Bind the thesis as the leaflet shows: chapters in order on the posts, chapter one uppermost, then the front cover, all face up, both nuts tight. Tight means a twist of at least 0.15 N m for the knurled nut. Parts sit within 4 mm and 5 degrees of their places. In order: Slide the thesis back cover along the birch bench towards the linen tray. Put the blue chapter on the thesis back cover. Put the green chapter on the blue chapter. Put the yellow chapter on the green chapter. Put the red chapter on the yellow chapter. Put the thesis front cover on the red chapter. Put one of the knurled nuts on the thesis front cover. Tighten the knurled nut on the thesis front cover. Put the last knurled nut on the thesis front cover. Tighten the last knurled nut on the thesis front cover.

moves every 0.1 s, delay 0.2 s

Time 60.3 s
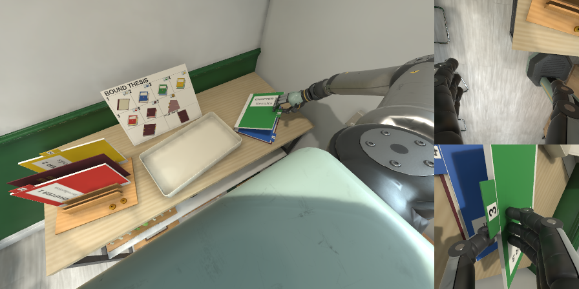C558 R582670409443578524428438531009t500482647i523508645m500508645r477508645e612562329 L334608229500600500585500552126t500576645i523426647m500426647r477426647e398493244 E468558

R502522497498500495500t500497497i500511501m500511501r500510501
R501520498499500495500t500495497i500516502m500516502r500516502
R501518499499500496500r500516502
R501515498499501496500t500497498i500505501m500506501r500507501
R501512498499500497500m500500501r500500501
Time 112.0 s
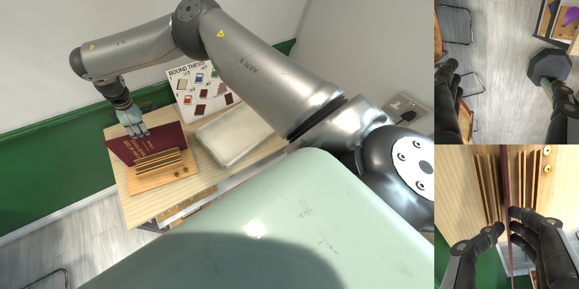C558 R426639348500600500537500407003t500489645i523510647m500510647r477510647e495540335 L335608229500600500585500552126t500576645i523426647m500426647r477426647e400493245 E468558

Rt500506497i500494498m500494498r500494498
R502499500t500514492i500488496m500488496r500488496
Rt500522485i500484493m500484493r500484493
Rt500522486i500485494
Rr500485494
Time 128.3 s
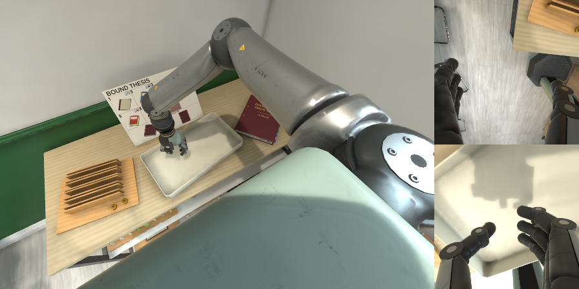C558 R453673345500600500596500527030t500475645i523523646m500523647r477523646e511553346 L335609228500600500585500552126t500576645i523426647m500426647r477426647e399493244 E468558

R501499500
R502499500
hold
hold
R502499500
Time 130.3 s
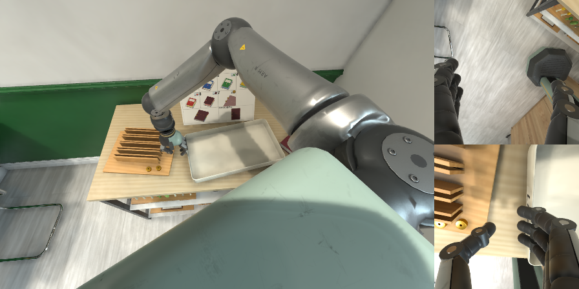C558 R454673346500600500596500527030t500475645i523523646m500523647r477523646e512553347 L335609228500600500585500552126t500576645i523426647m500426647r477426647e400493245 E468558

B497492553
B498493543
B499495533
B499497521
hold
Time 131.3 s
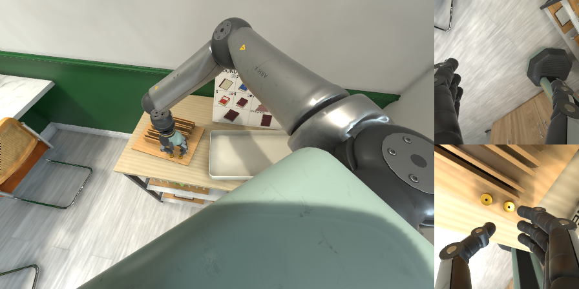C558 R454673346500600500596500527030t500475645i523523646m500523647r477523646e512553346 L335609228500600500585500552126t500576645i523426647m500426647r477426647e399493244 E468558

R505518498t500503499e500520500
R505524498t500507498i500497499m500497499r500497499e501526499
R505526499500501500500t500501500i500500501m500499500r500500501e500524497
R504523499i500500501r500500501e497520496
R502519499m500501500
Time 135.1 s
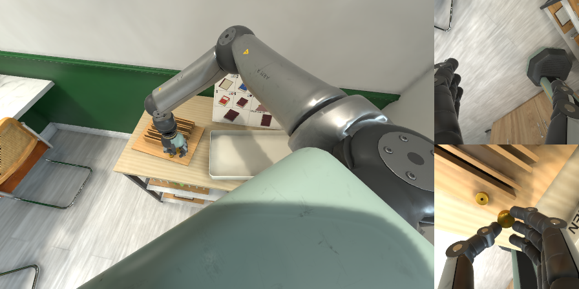C558 R455675345500600500597500526014t500484644i523514646m500515646r477510645e514557348 L335608228500600500585500552126t500576645i523426647m500426647r477426647e399493244 E468558

R542493501500501500500
R559497502500502500500e553500516
R568500502500502500500e563503514
R569500502500502501500t500506498m500495498r500501500e570506509
R568500501499502500500t500505498e569505503
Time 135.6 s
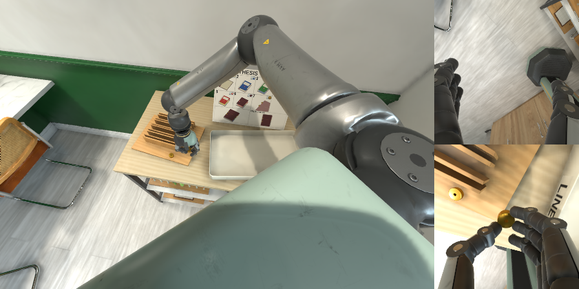C558 R476673346500600501597500524014t500484644i523514646m500515646r477508645e538554355 L335608228500600500585500552126t500576645i523426647m500426647r477426647e400493245 E468558

R568500501499502499500e567508496
R567499502500502500500i500495498e569504490
R568501501500502500500e568502484
R567500501500502500500t500506497e566503477
R568500501i500494498e565504470
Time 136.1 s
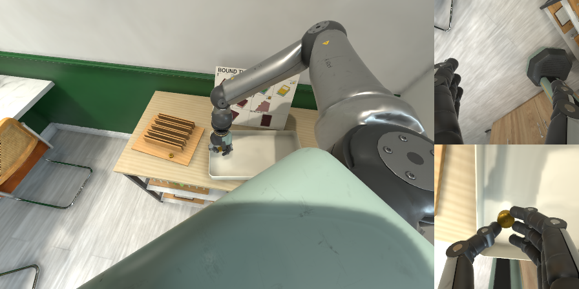C558 R513673347500600500598500520014t500484645i523513646m500515646r477509645e577557351 L335608228500600500585500552126t500576645i523426647m500426647r477426647e399493244 E468558

R568500501t500507497m500494498
R567500502500501500500t500508498r500499500
R566499501
R567499501500501500500
R568499502
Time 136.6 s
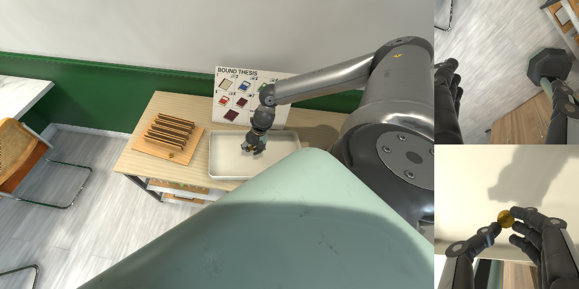C558 R550673349500600500598500518014t500484644i523513646m500515646r477509645e611557330 L334608228500600500585500552126t500576645i523426647m500426647r477426647e398493244 E468558

R567500502500501500500t500507497
R567500501t500506498m500495498r500501500
R567499501t500505498i500495498
R567499501500501499500
R566499502i500495499m500495499
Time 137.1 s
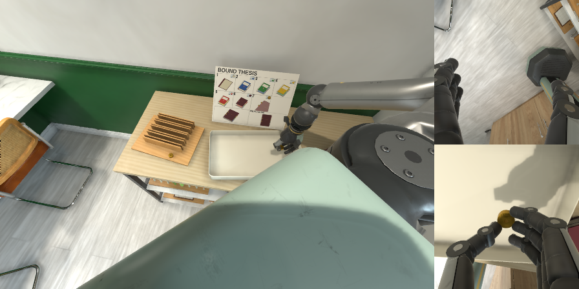C558 R583673351499600500599501517014t500484645i523513646m500515646r477509645e626556310 L334608229500600500585500552126t500576645i523426647m500426647r477426647e398493245 E468558

R567499502
R564499501501501500500
R554499501e502491495
R541499501e497485507
R535499501t500505498e494482515 Le499499501
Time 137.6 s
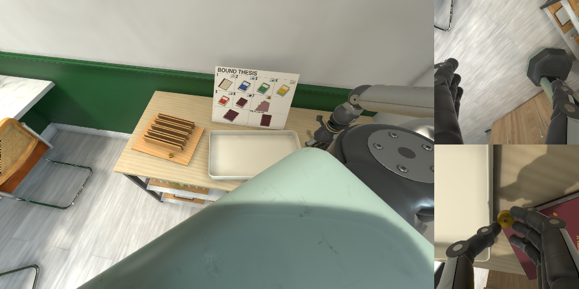C558 R623673352500600500599500515014t500484645i523513647m500515646r477509645e632552296 L334608229500600500585500552126t500576645i523426647m500426647r477426647e398493245 E468558

R536499501m500496498e493484516
R541499500500501499500t500504499i500496498r500501501e492488517
R546498500e491493519
R545498500e493499515
R540499500t500505498e494505513
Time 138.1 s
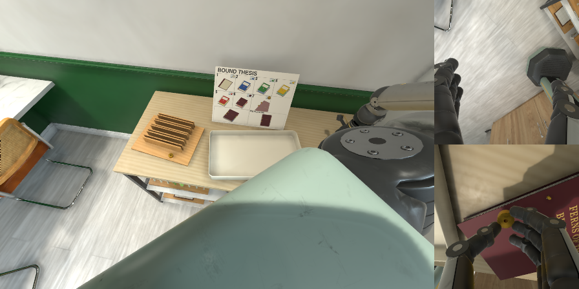C558 R643673354500600500599500514014t500483645i523513647m500515646r477510645e629545303 L334609229500600500585500552126t500576645i523426647m500426647r477426647e398493245 E468558

R528498500
R513498498
hold
R500499498
Rt500506498i500495499
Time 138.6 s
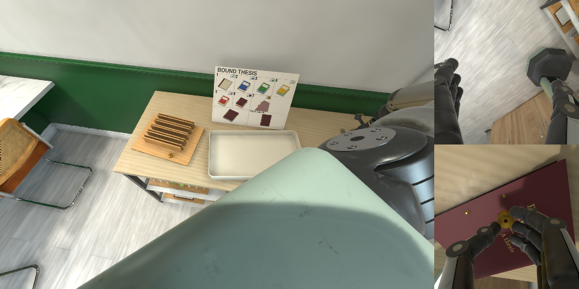C558 R660673354500600500599500514014t500483645i523513646m500515646r477511646e626546309 L334608229500600500585500552126t500576645i523426647m500426647r477426647e398493245 E468558

hold
Rr500499499
R499499499
hold
hold
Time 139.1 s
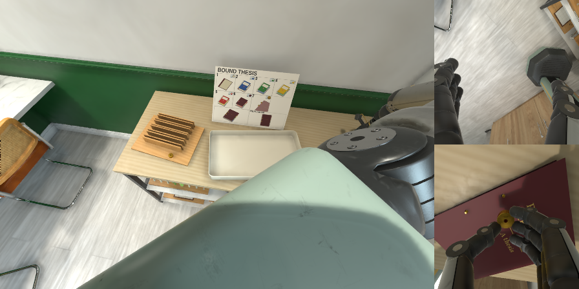C558 R660673354500600500599500514014t500483645i523513647m500515646r477510646e626547309 L334608229500600500585500552126t500576645i523426647m500426647r477426647e398493245 E468558

R499499499
R499499499
hold
R500499499500501500500
R499503502500504500500
R497509507501506500500
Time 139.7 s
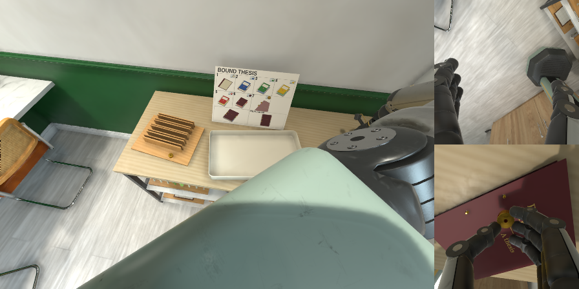C558 R660673354500600500599500513014t500483645i523513647m500515646r477509645e626547309 L334608229500600500585500552126t500576645i523426647m500426647r477426647e398493245 E468558

R496514510501508500500
R496515511500509500500
R498513507500507500500
R499508501
R500503499
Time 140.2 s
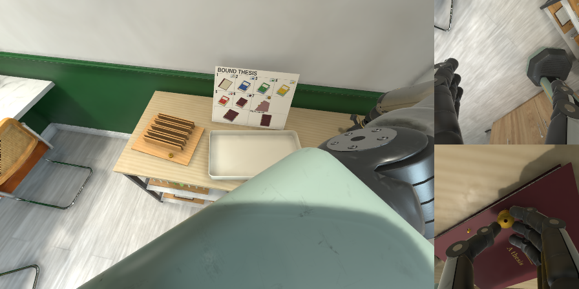C558 R658681359500600500600500500014t500483645i523513647m500515646r477509645e624554314 L334608229500600500585500552126t500576645i523426647m500426647r477426647e398493244 E468558

hold
hold
hold
R499500498
R498502497
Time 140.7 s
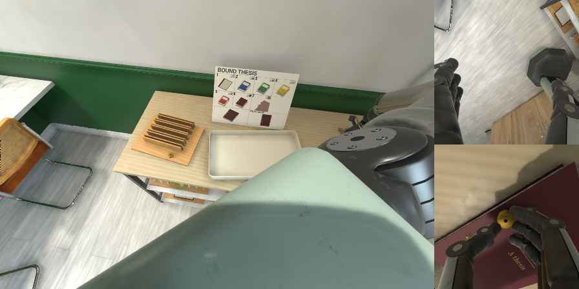C558 R658682359500600500600500499014t500483645i523513647m500515646r477509645e624555315 L334608229500600500585500552126t500576645i523426647m500426647r477426647e398493245 E468558

hold
R499501498
R500502499
R500504499
Ri500495497m500496499
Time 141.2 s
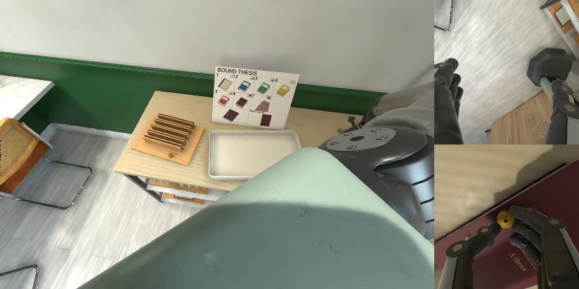C558 R658683359500600500600500499014t500483645i523513647m500515646r477509645e624555315 L334608229500600500585500552126t500576645i523426647m500426647r477426647e398493245 E468558

Rt500507497i500494497r500499500
Rt500509497m500495499
Rt500510496i500493497m500494498r500498499
Rt500512496i500492497m500493498r500498499
R499499499
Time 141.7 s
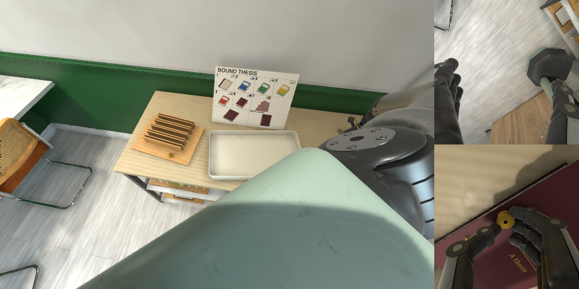C558 R658684359500600500600500499013t500484644i523513646m500515646r477509645e623556315 L334609229500600500585500552126t500576645i523426647m500426647r477426647e398493245 E468558

R500498499r500498500
R501497500i500491497r500499500
R501497500t500505498i500493498m500495498r500502501
Rt500504498i500495498r500503501
R500498499t500503499i500494498m500495499r500503501
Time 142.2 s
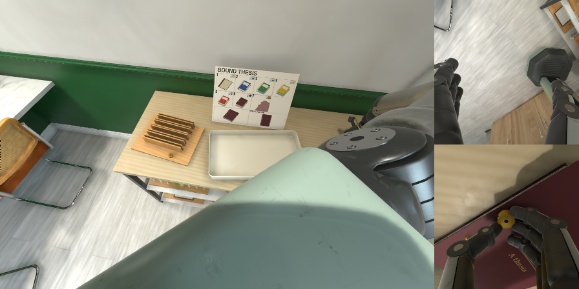C558 R658683359500600500600500499013t500485644i523514646m500515646r477507644e623556315 L334608229500600500585500552126t500576645i523426647m500426647r477426647e398493245 E468558

Rm500496499
Rt500505498
Rt500506498
R500499499498500499500
R500498499496500498500
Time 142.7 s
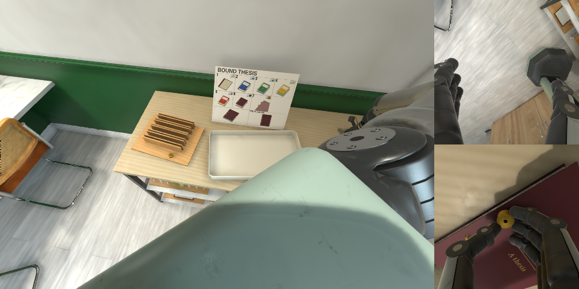C558 R658683359500600500600500499014t500483645i523513646m500515646r477509645e623556315 L334608229500600500585500552126t500576645i523426647m500426647r477426647e398493245 E468558

R499499499
R500501499
R500502499
R500501499
R500500498
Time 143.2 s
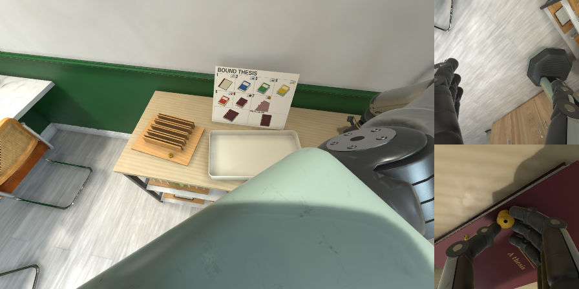C558 R659684359502600497600498500014t500483645i523513646m500515646r477510645e622558316 L334608229500600500585500552126t500576645i523426647m500426647r477426647e398493245 E468558

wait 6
R500498498
Rt500505498i500495498
hold
Rt500506498m500495498
Rt500508497i500494498r500499500
R500498498502501501500m500494498
R499498497504503502500i500493498
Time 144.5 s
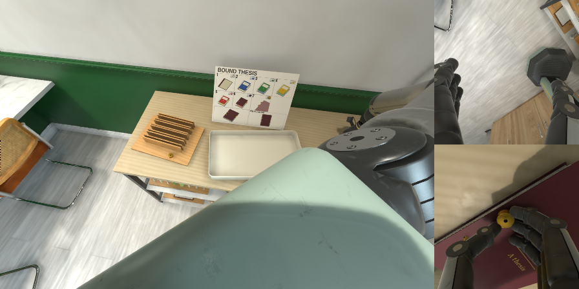C558 R658684359502600497600498500014t500483645i523513646m500515646r477510645e622558316 L334608229500600500585500552126t500576645i523426647m500426647r477426647e398493244 E468558

R498498498503511501500
R497498499501522500500
R495498500500538500500
R494498502500551500500t500506498m500495498
R495498503500555500500t500505498i500494498r500501500
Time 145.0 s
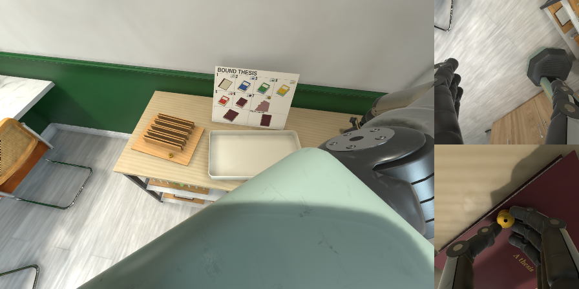C558 R658684359500600500597500474013t500484644i523513647m500514646r477509645e623556315 L334608229500600500585500552126t500576645i523426647m500426647r477426647e398493244 E468558

R496498503501557500500m500496499
R498498504501557500500t500505499
R499498504500556500500
R500498504500556500500m500495498
R502499504500557500500
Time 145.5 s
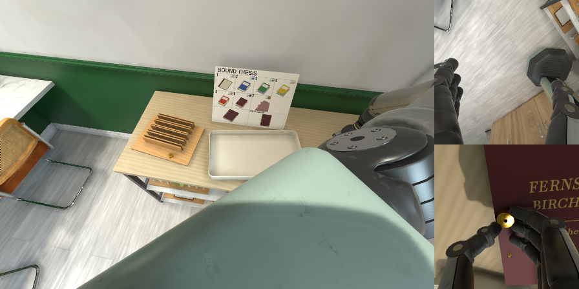C558 R656684361500600500525500403014t500484645i523513647m500515646r477509645e623557316 L334608229500600500585500552126t500576645i523426647m500426647r477426647e398493245 E468558

R503499503500557500500t500504498i500496498m500496498
R504498502500557500500t500503499m500497499r500501501
R505498501500556500500
R506498500500556500500
R506498499500556500500m500496499
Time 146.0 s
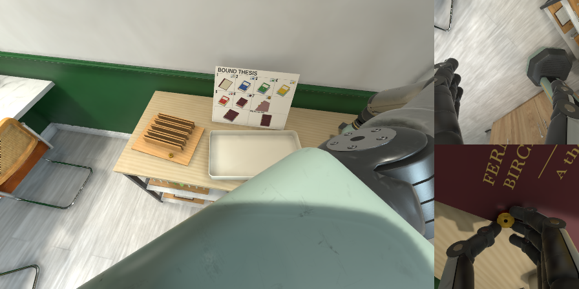C558 R657684363500600500434500425014t500483645i523513647m500515646r477510645e622559317 L334608229500600500585500552126t500576645i523426647m500426647r477426647e398493245 E468558

R506498497500556500500
R506499496499557500500
R505499495499557500500t500503499
R504498493500556500500t500502499i500496499
R503498492500556500500m500496499r500501500
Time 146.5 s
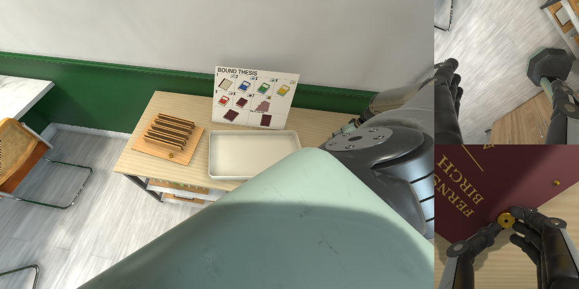C558 R659684364500600500405500532014t500484645i523514647m500515646r477511646e621560317 L334608229500600500585500552126t500576645i523426647m500426647r477426647e398493244 E468558

R502499492499557501500m500497499
R501499492499557501500
R500499491500556500500
R498499491500556500500t500503499i500495498m500496498
R497498492500556501500m500495498r500499500
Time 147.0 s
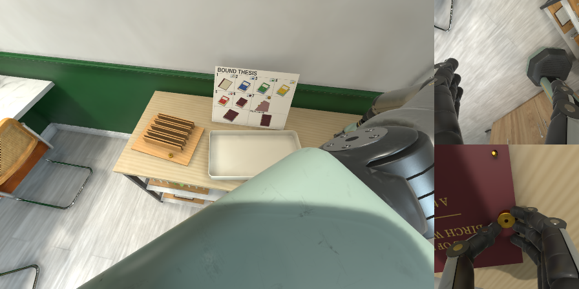C558 R661684362500600500473500596015t500484645i523514647m500516647r477511646e621560317 L334608229500600500585500552126t500576645i523426647m500426647r477426647e398493244 E468558

R496499493500557501500t500503499i500494498m500494498
R495499494499556501500t500504499
R495498495499552501500
R496498496500532500500
R497499497500512500500t500503499i500495498
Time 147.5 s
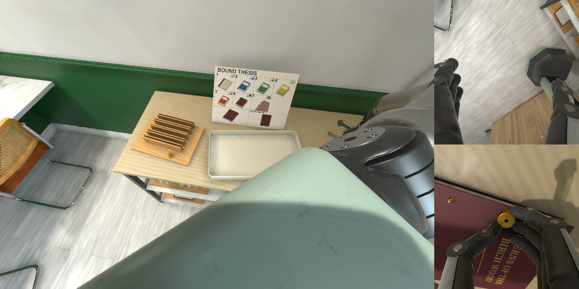C558 R660684360500600500572500569014t500484645i523514647m500516646r477511646e622557316 L334608229500600500585500552126t500576645i523426647m500426647r477426647e398493244 E468558

Rt500502499m500496499
Ri500496498m500497499r500501500
Rt500501499i500497499m500498499
R499499498500498500500t500501500i500499500m500499500r500501500
R499498499500497500500t500500501i500500501m500499500
R499497499500496500500t500499500i500501500m500501500
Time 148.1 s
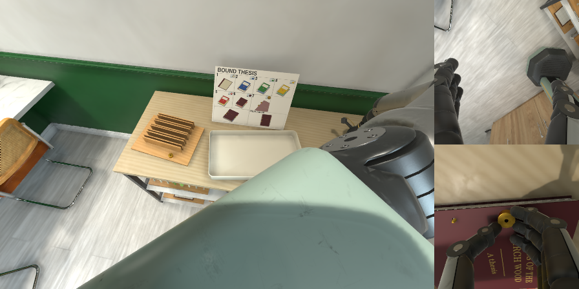C558 R659684359500600500589500546015t500484645i523514647m500516646r477511646e623557316 L334608229500600500585500552126t500576645i523426647m500426647r477426647e398493244 E468558

R500497499500493500500r500501500
R501497500500484500500t500499499i500501499m500501499
R502497501501474500500t500497500i500502499m500503499r500503500
R502497502501461500500t500493500i500507499m500507500r500509500
R502497502500450500500r500509500
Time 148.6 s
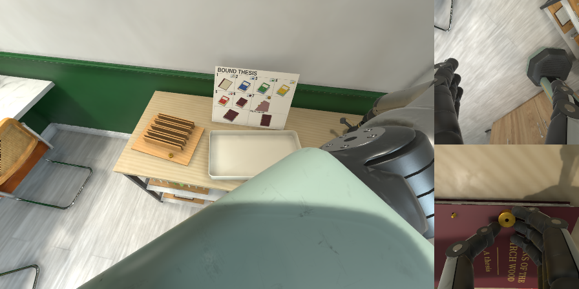C558 R660683360500600500578500562018t500482645i523517647m500518646r477512646e623557316 L334608229500600500585500552126t500576645i523426647m500426647r477426647e398493245 E468558

R501498502500445500500i500504500m500503500
R500499503500444500500m500499500r500504500
R500498504501445500500m500499500
R499498503501444500500
R498498502500445499500
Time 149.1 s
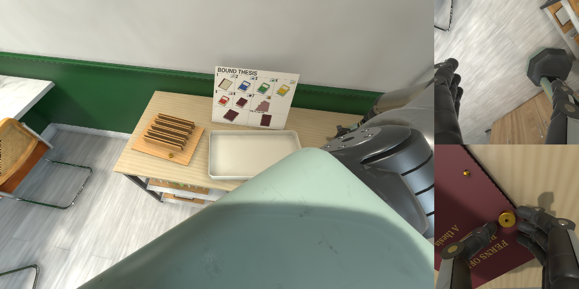C558 R660683362500600500504500600030t500476645i523522647m500523646r477521646e622558317 L334608229500600500585500552126t500576645i523426647m500426647r477426647e398493245 E468558

R497499501500445499500
R496499501501445500500
R496499501500444500500
R496499500500444499500
R495499499501444500500
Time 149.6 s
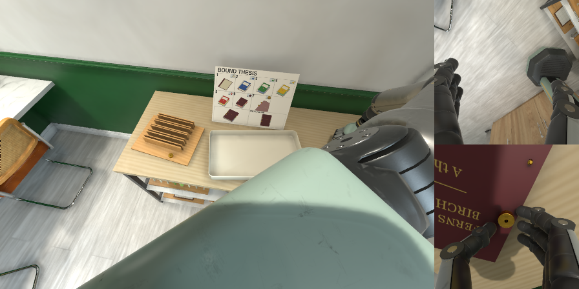C558 R659683363500600500415500552029t500476645i523523647m500523646r477522646e622559317 L334608229500600500585500552126t500576645i523426647m500426647r477426647e398493245 E468558

R496498498501445500500
R496498497500444500500
R496499496500445499500
R497499496501444500500
R498499496501444500500
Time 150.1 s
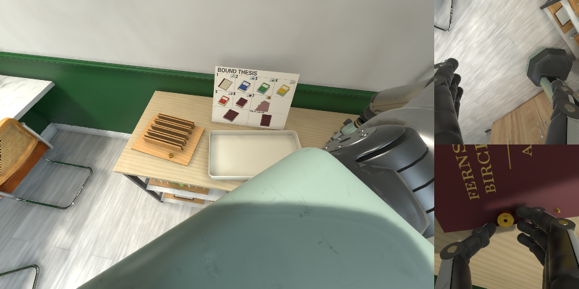C558 R657682363500600500413500451029t500476645i523523647m500523646r477522646e622558317 L334608229500600500585500552126t500576645i523426647m500426647r477426647e398493245 E468558

R498499494500445500500
R499499494500445500500
R501498495501444499500
R501498495501444500500
R501499495500445500500
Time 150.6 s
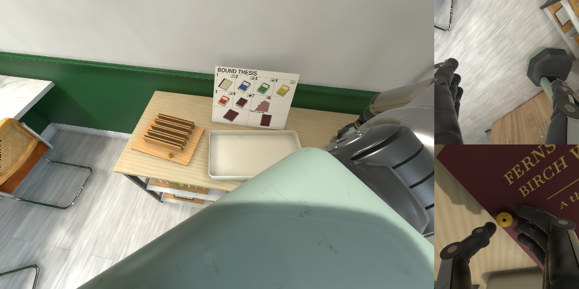C558 R656683361500600500511500401029t500476645i523523647m500523646r477522646e623555316 L334608229500600500585500552126t500576645i523426647m500426647r477426647e398493245 E468558

R503501496500444500500
R503502496501444500500
R503502497501445500500
R503501498500449499500
R502501498500468500500
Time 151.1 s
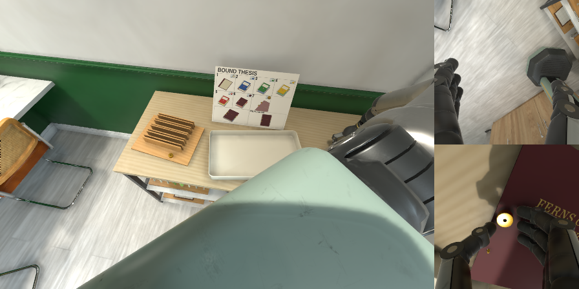C558 R658683359500600500592500461029t500476645i523523647m500523646r477522646e622555316 L334608229500600500585500552126t500576645i523426647m500426647r477426647e398493245 E468558

hold
R500499498500498500500
hold
R500498499
Rt500502500i500498500m500499500r500499500
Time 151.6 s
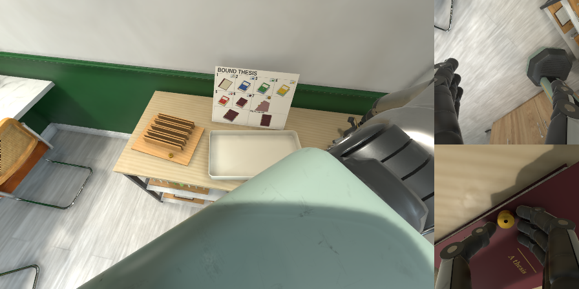C558 R658684359500600500600500500029t500476645i523523647m500523646r477522646e622556316 L334608229500600500585500552126t500576645i523426647m500426647r477426647e398493245 E468558

R499499499501502500500t500505500i500495500m500495500r500496500
R499500500501503500500i500495500r500492500
R499500500500504500500t500505500i500495500m500495500r500496500
R498499499500506500500t500505500i500495500m500495500r500496500
R497499499500515500500t500505500i500496500m500495500r500497500
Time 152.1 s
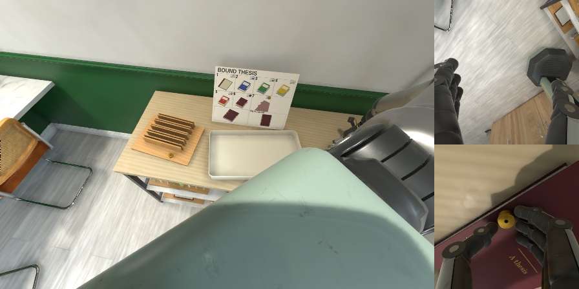C558 R658684359500600501600500497023t500479645i523519647m500519646r477519646e622556316 L334608229500600500585500552126t500576645i523426647m500426647r477426647e398493245 E468558

R497499499500526500500t500503499i500499499m500498499r500499500
R496499501500539500500t500506497i500498498m500497498r500498499
R496499502500549500500t500507497m500495498r500498499
R497499502500554500500t500507497i500496499r500497499
R498498502500555500500t500508497m500493498
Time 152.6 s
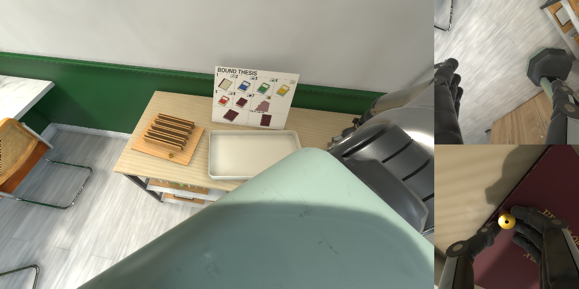C558 R657684360500600500591500458016t500484645i523515646m500517647r477515646e622556317 L334608229500600500585500552126t500576645i523426647m500426647r477426647e398493245 E468558

R499498503500555500500t500509496i500495498m500492497r500497499
R500498503500555500500t500511495i500494498r500497499
R501498503500555500500m500492497
R502498502500555500500t500512495i500493498m500490497r500497499
R502498501500555500500
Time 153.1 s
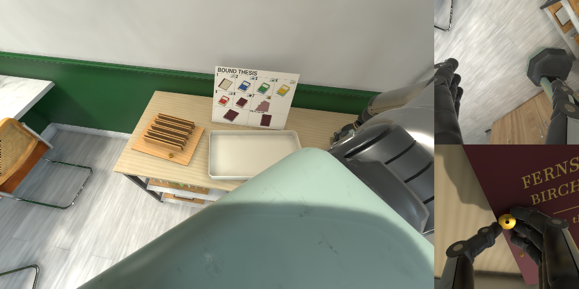C558 R656685362500600500500500400014t500485644i523514646m500517646r477511644e622558317 L334608229500600500585500552126t500576645i523426647m500426647r477426647e398493245 E468558

R503498501500555500500
R503498500500555500500
R504498499500555500500
R504498498500554501500
R504498497500555501500
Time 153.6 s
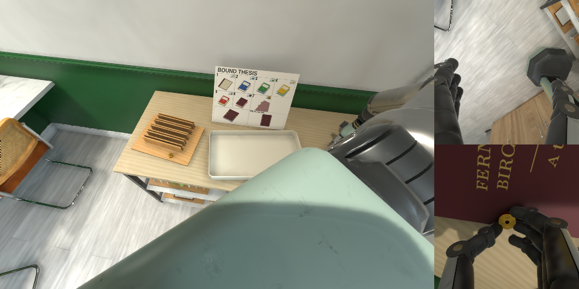C558 R658685364500600500413500450014t500485644i523514646m500517646r477508644e621560317 L334608229500600500585500552126t500576645i523426647m500426647r477426647e398493244 E468558

R503498496500555500500
R503498495499555500500
R502498495499555500500
R502498494500555500500
R501498494500554500500
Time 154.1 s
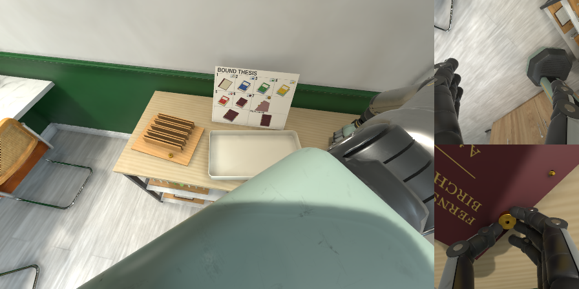C558 R660685364500600500413500550014t500485644i523514646m500517646r477508644e621561317 L334608229500600500585500552126t500576645i523426647m500426647r477426647e398493244 E468558

R500498493500554501500
R499498493500555501500
R498498494500555500500
R497498494500555500500
R497498494500554501500
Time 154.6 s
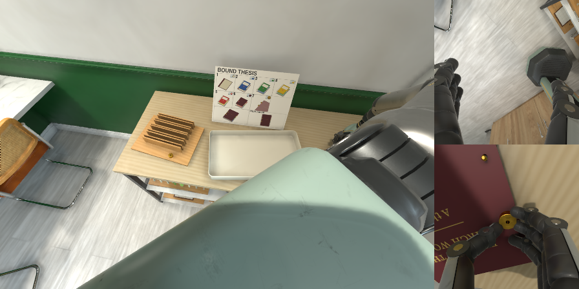C558 R661685361500600500500500600014t500486644i523514646m500517647r477508644e622559317 L334608229500600500585500552126t500576645i523426647m500426647r477426647e398493244 E468558

R496498495500555501500i500492497m500489496
R496498496499551500500
R497498497499531500500
R499498498500511500500
Rt500509497i500493498m500490497r500501501
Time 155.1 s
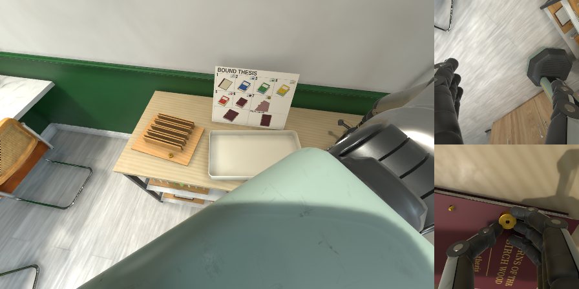C558 R659685359500600500582500557013t500486644i523514646m500517646r477508644e622557316 L334608229500600500585500552126t500576645i523426647m500426647r477426647e398493244 E468558

Rt500506498i500495498m500492497r500502501
Rt500505499i500496499m500494498
R500497499500499500500t500502499i500499499m500498499r500500499
R500497499500498500500t500500499i500501500m500501500r500499499
R500496499500496500500t500500499r500500499
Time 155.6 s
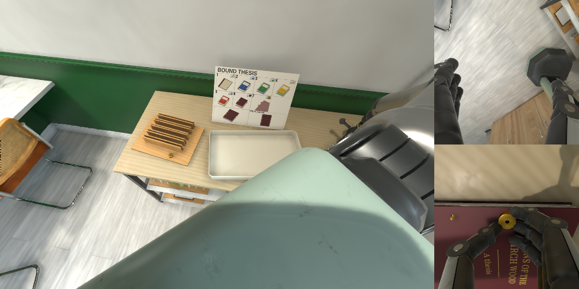C558 R659685359500600500585500553014t500485644i523514646m500517646r477510645e622557316 L334608229500600500585500552126t500576645i523426647m500426647r477426647e398493244 E468558

R501495499501493500500t500500499i500501500m500501500r500501500
R502495500501485500500t500500499
R502496501500474500500t500498500i500503500m500503500r500503501
R501497502500461500500t500493501i500506500m500505500r500509502
R501498502500451500500m500503500r500510502
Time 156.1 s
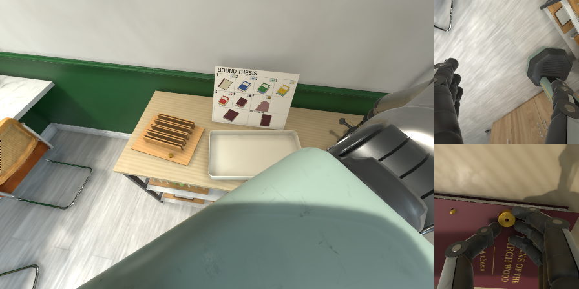C558 R660683360500600500573500568018t500483644i523516646m500519647r477510644e622556317 L334608229500600500585500552126t500576645i523426647m500426647r477426647e398493245 E468558

R501498503500446500500r500509502
R500499502500445500500
R499499502501445500500t500498500r500503501
R498499503501446500500
R498498503501445499500r500501500
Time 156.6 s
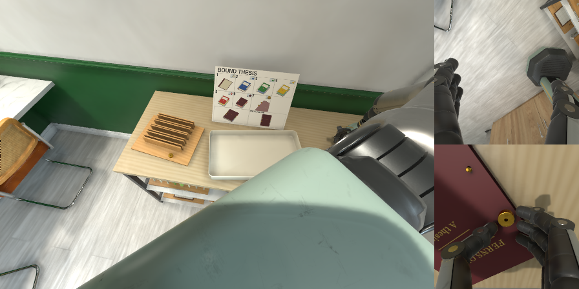C558 R660683362500600500486500599028t500477645i523522646m500522647r477521646e622558317 L334608229500600500585500552126t500576645i523426647m500426647r477426647e398493245 E468558

R497499502500445499500r500501500
R496498501500445500500
R495499500500446500500
R496499499500446500500
R496499499501445500500
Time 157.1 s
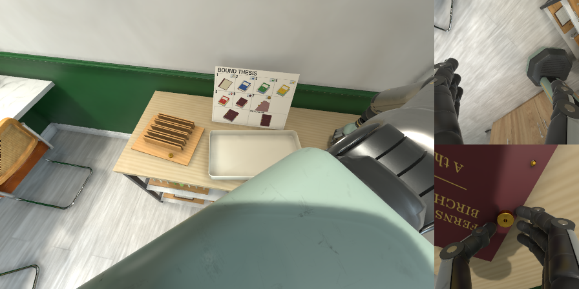C558 R659683364500600500412500547029t500476645i523522647m500522647r477522647e622559317 L334608229500600500585500552126t500576645i523426647m500426647r477426647e398493245 E468558

R496498498501445500500
R496498496500445499500
R496499496501445499500
R496499496501446500500
R498499495500446500500
